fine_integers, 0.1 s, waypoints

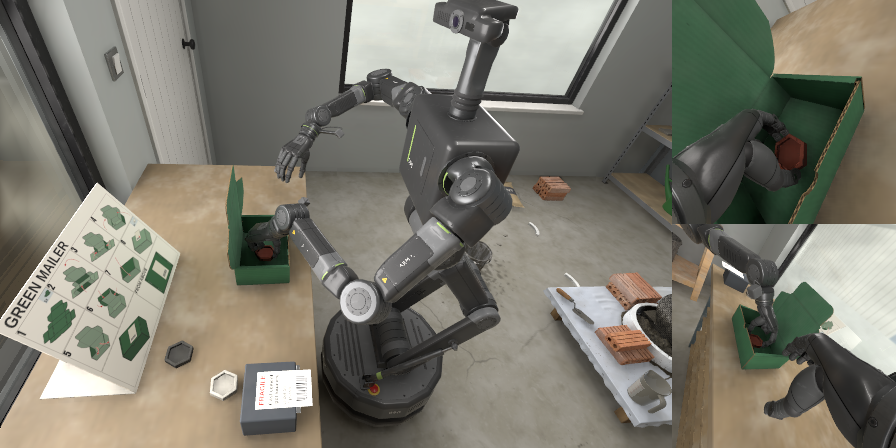R 389 -231 956, 20 28 -94, 53 77 34, 79, tips 15 0 124, 21 94 125, 4 94 125, -13 93 122, -28 94 107. L 479 -15 824, 0 0 -100, -86 51 0, 52, tips 16 -13 124, 24 -80 125, 6 -80 125, -10 -43 56, -22 -41 51. Base. Camera 405 765 1624, -13 -74 -66, -99 10 9
38929,-23090,95580,8867,28573,5042,7853,1496,2,12421,2057,9359,12508,395,9352,12495,-1251,9347,12153,-2753,9441,10728,47948,-1514,82405,-15493,27320,-16,5232,1590,-1263,12438,2388,-8010,12531,633,-7979,12536,-988,-4284,5614,-2177,-4150,5099,0,0,0

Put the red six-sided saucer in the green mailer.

38895,-23082,95584,8876,28572,5046,7940,1549,18,12416,2056,9363,12506,405,9410,12502,-1248,9431,12143,-2740,9535,10705,47903,-1421,81923,-15491,27317,18,3829,1621,-2767,12334,2270,-7273,12511,613,-7240,12404,-999,-4307,5605,-2104,-4069,5179,-2,-16,0
